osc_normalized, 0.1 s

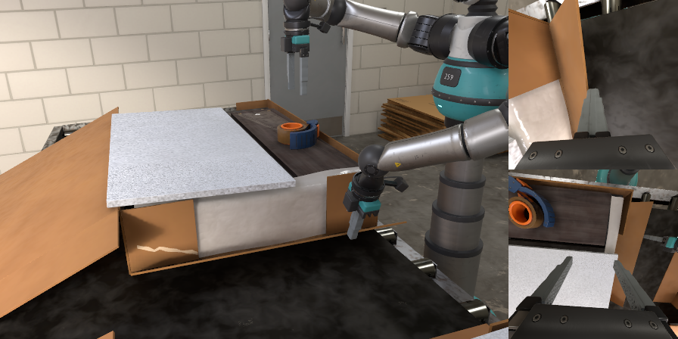R 430 -169 423, 0 0 -100, 0 100 0, 80. L 399 109 115, -1 -36 -93, -1 93 -36, 0. Camera 866 943 647, -25 -90 -36, -96 28 -4

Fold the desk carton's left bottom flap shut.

[0.000, 0.000, 0.000, 0.000, 0.000, 0.000, -1.00, 0.000, -0.001, 0.003, 0.000, 0.000, 0.000, 1.00]
